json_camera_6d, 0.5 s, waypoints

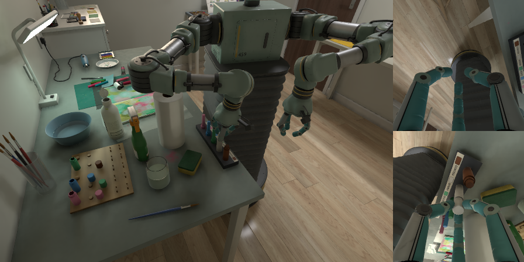R 94 10 826, -12 63 76, -96 13 -26, 17, tips 0 -17 146, 15 8 146, -14 8 146. L 336 -2 796, 0 76 65, -91 27 -31, 28, tips 0 22 147, 19 -11 147, -19 -11 146. Base. Camera 648, 0 -77 -64
{"right": {"position": [0.094, 0.010, 0.826], "rotation": [0.268, 0.762, -0.589, -0.956, 0.131, -0.264], "gripper": 0.017, "thumb": [0.000, -0.017, 0.146], "index": [0.015, 0.008, 0.146], "middle": [-0.014, 0.008, 0.146]}, "left": {"position": [0.336, -0.002, 0.796], "rotation": [0.409, 0.591, -0.696, -0.913, 0.266, -0.310], "gripper": 0.028, "thumb": [0.000, 0.022, 0.147], "index": [0.019, -0.011, 0.147], "middle": [-0.019, -0.011, 0.146]}, "base": [0.000, 0.000, 0.000]}

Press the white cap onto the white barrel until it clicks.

{"right": {"position": [0.097, 0.016, 0.829], "rotation": [0.234, 0.853, -0.466, -0.942, 0.081, -0.325], "gripper": 0.002, "thumb": [0.000, -0.008, 0.142], "index": [0.004, 0.001, 0.140], "middle": [0.000, 0.000, 0.139]}, "left": {"position": [0.336, -0.002, 0.796], "rotation": [0.408, 0.591, -0.695, -0.913, 0.266, -0.310], "gripper": 0.028, "thumb": [0.000, 0.022, 0.147], "index": [0.020, -0.011, 0.146], "middle": [-0.019, -0.011, 0.146]}, "base": [0.000, 0.000, 0.000]}
